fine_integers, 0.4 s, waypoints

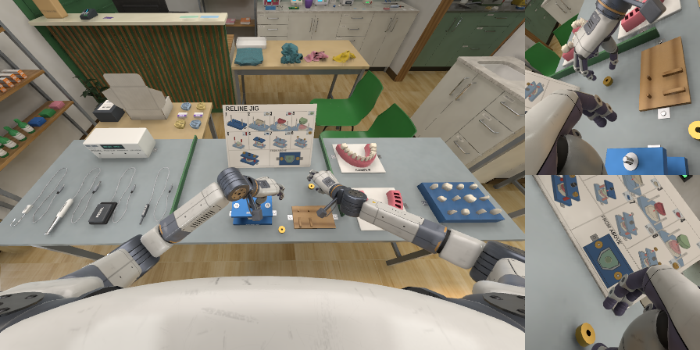R 545 -231 56, 45 0 -89, 77 51 39, 39, tips 15 20 124, 23 73 125, 6 74 125, -10 40 66, -21 39 60. L 426 -25 120, 4 -3 -100, -48 87 -5, 77, tips 15 -2 125, 24 -94 126, 6 -95 126, -10 -40 66, -21 -39 60. Base. Head 0 54. Camera 123 0 713, 58 0 -81, 0 -100 0
54491,-23090,5622,13501,23581,3152,3919,1527,1958,12417,2338,7332,12533,606,7422,12505,-997,4012,6621,-2150,3928,5988,42585,-2450,12017,-7791,30106,-615,7706,1480,-244,12486,2357,-9350,12568,596,-9549,12561,-964,-3994,6579,-2104,-3920,5966,0,0,0,16,9486

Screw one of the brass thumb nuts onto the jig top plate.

54460,-23078,5647,13499,23577,3150,3937,1541,1946,12417,2336,7349,12536,603,7427,12502,-1005,3998,6671,-2140,3930,6029,36011,-5926,9753,-4527,28406,-4688,4466,1490,-1705,12486,2356,-7729,12569,592,-7816,12568,-971,-3992,6590,-2158,-3922,5976,1,-7,0,25,9482
